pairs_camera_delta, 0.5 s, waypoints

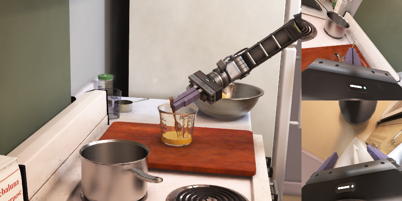R 727 -128 2191, -2 97 25, -76 15 -64, 110. L 76 14 1549, -81 47 -35, -58 -54 61, 2. Camera 1481, 2 -97 -25

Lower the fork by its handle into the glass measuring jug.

R: position x=+0 y=+0 z=+0 rotation rx=+0.0 ry=+0.0 rz=+0.1 | L: position x=+0 y=+0 z=+0 grip=-2
